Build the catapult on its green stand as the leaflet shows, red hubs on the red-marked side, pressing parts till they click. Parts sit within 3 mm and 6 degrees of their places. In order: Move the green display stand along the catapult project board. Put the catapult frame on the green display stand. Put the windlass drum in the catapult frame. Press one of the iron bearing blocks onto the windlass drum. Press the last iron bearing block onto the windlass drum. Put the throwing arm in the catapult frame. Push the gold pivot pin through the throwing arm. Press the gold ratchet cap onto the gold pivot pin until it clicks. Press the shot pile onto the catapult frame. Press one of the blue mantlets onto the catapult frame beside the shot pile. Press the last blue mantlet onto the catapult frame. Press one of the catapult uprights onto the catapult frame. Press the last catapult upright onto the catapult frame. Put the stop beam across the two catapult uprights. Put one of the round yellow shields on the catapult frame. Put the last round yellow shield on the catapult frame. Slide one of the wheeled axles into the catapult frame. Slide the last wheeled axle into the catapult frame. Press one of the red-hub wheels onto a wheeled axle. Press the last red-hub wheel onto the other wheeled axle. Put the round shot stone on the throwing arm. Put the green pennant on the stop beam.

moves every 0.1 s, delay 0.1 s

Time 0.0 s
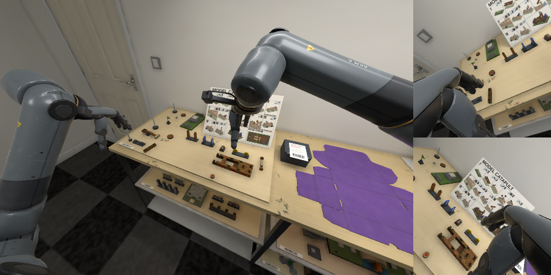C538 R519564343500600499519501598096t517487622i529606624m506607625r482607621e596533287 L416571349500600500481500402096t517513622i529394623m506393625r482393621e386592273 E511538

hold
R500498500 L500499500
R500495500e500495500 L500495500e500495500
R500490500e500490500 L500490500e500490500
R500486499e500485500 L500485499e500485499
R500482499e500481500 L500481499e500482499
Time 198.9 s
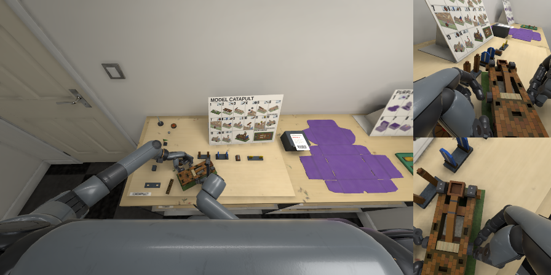C556 R487680304428567518569571515000t517539624i524557625m506544575r487540566e562619226 L467683327545575452429497429015t517475608i526432609m506456574r487460566e399604262 E500556

R504500492 L516498511
L512499505
R501500498 L507500497
L503500495
L501499496
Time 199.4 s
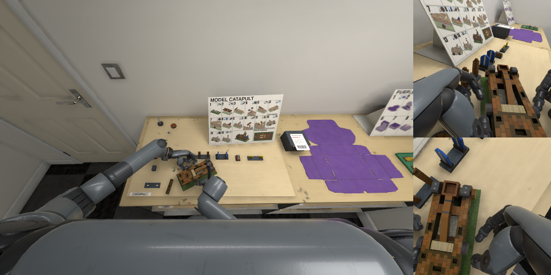C556 R488680302428567518569571515010t517527623i525565625m506544575r487541566e563619224 L473683329545575452429497429015t517475608i526432609m506456574r487460566e401605265 E500556

hold
hold
Lt500499500i500501500
Lt500495500i499505500
hold
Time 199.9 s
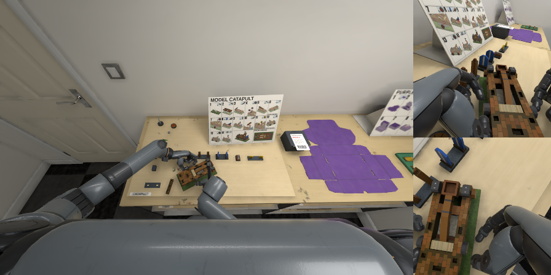C556 R488680302428567518569571515011t517527623i525565625m506544575r487541566e563619224 L473682328545575452429497429014t517475608i526433609m506456574r487460566e401605264 E500556

Li499505500
Lt500502500i499505500
Li499505500
Li499505500
Li499505500
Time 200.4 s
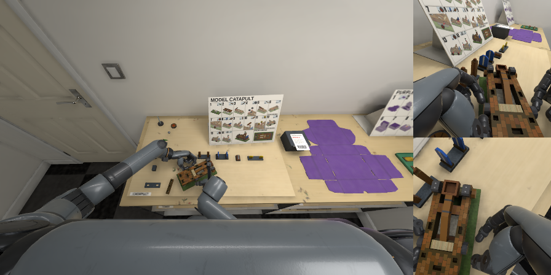C556 R488680302428567518569571515011t517527623i525565625m506544575r487541566e563619224 L473682328545575452429497429009t517474608i525441609m506456574r487460566e401605264 E500556

Lt501497499i500501499
Lt501495498i500501498m500500497r500500497
hold
L499500500t500497499i500504498m500500497r500500497
L499500502m500500497r500500497
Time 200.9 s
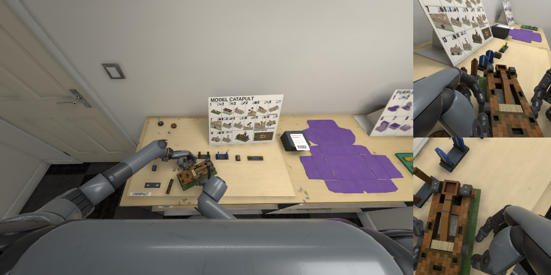C556 R488680302428567518569571515011t517527623i525565625m506544575r487541566e563619224 L473682328545575452429497429006t517471607i525441609m506456572r487460564e401605264 E500556

L499500503m500500497r500500497
Lm500500497
Lm500500497r500499498
Lt501498499
Lm500499498r500499498
Li500505498r500499498
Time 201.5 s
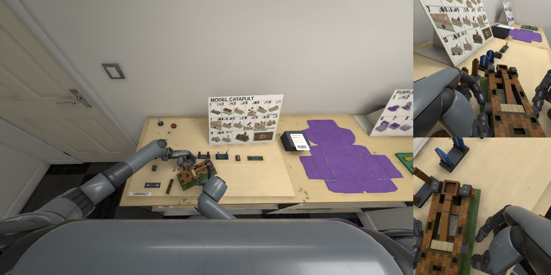C556 R488680302428567518569571515011t517527623i525565625m506544575r487541566e563619224 L473682329545575452429497429006t517471608i525442609m506456567r487459559e401605265 E500556

Lt501497499m500499498
hold
L499500501
Li500505497m500500499r500499499
Lt500495498i499507497
hold
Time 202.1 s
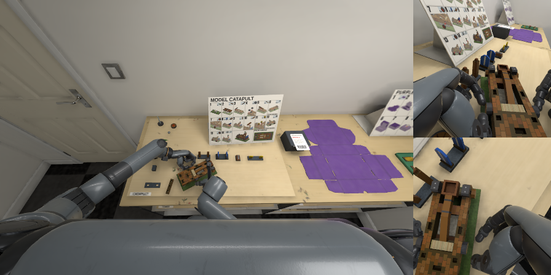C556 R488680302428567518569571515011t517527623i525565625m506544575r487541566e563619224 L473683329545575452429497429006t517471608i525443609m506455564r486457557e401605265 E500556

R500498500 Lt501494498
R501492498 L500500500
R501486497 Lm500500499
R501479498 Li500507496
R500476499e503499498
R500477499e502499500
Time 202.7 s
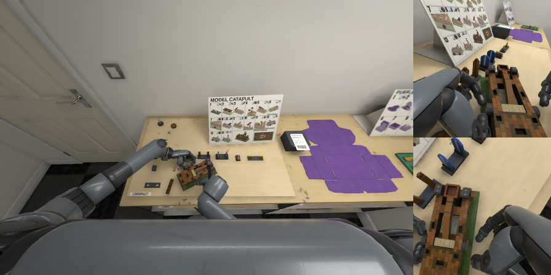C556 R488674301428567518569571515011t517527623i525565625m506544575r487541566e563618222 L473683329545575452429497429005t516471608i525444610m506455563r486457557e401605265 E500556

R500481500 Lt502493497
R500490500
hold
hold
Li499507495
Rt500498501i500504501m500500501
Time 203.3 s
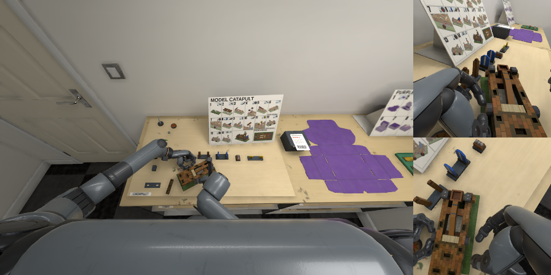C556 R488666301428567518569570515011t517527623i525565625m506544575r487541566e564618222 L473683329545575452429497429005t516471608i525444610m506455563r486457557e402605265 E500556

Rt499488502i501515503m500502515
Rt500474502i503529502m500517536
Rt500468499i503532498m500548545
Rt501472497i502525496m500558532
Rt500483496m500541512
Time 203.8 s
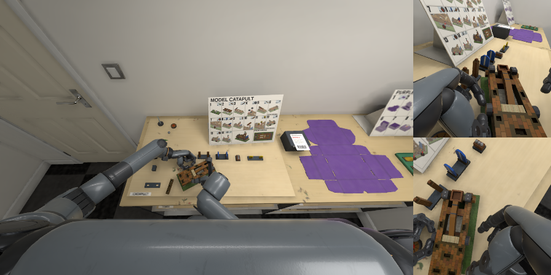C556 R488667301428567518569571515057t517504626i528593627m506561613r487541566e564618222 L473683329545575452429497429005t516471608i525444609m506455563r486457557e402605265 E500556

Rm500522501
hold
hold
hold
hold
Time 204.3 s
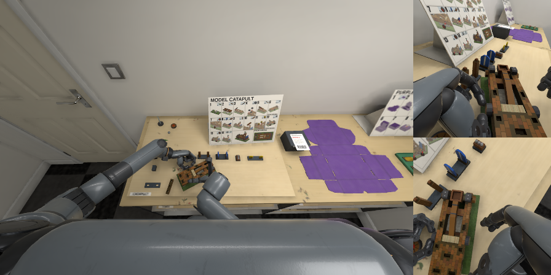C556 R488666301428567518569571515096t517487622i529604624m506607625r487541566e564618222 L473683329545575452429497429005t516471608i525444609m506455563r486457557e401605265 E500556

hold
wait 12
R505500502500495499500t500505501i500499500m500499499 L492496504501498501500t503493497
R511501504500488497500t500514502i499494501m500494500 L483492508502496502500t501497499i500503498
R518502506500481495500t500518502i499490501m500489500 L471486505504491505500t500501500i500499500e474486485
R523502508500476493500t500515501i499491499m500488500 L461482498506487507500e463479471
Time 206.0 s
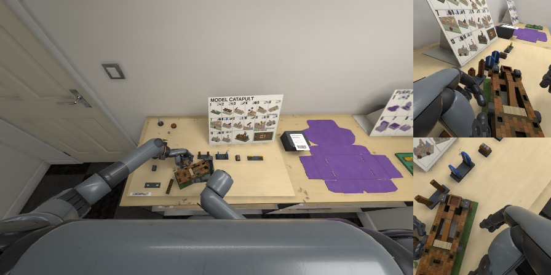C556 R491667302428569509569569523088t517496623i528597626m506603625r487541566e566618224 L468680332545578456433497426002t517469607i525446608m506455563r486457557e399604264 E500556

R525502508501473492500t500512500m500489500 L455480493507484508500t500507500i501490501m500501505r500502504
R525502508501472492500t500513500i500495499m500488500e532492527 L453479491507482509500t501504500i501491500m500500506r500502506
R526502508502471492500t500515500i499491500m500488500e532489527 L454479490507482510500t501501500m500500506r500502507
R527502508503471493500t500513500i499489500m500488500e531487524 L454479491506482510500m500500506r500501505
R527502508504471493500t500510500i499489500m500488500e529485521 L454479492505482511500m500500505r500500504
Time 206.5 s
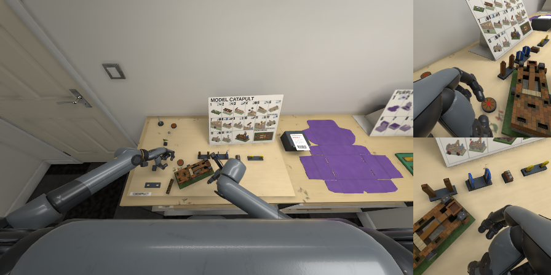C556 R506669305443579477556558559049t517518624i527584625m506584625r487541566e583615238 L443669328540589480460498408012t517474608i526435609m506455569r487459564e381590245 E500556

R526502508505471493500t500501500i499489500m500488500e527483519 L454479492504483511500t500499500m500501504r500500502
R525503507505472494500t500502500i499489500m500495500e526481517 L454479492503483511500e502492457
R525503507506472495500t500502500i499494500m500494500 L453479492503482512500e507498458
R526502506507471495500t500501499i500499499m500498499 L453480492502481513500m500500501
R526502506507471496500t500506499i500497499m500495499r500500499 L453480493501482513500
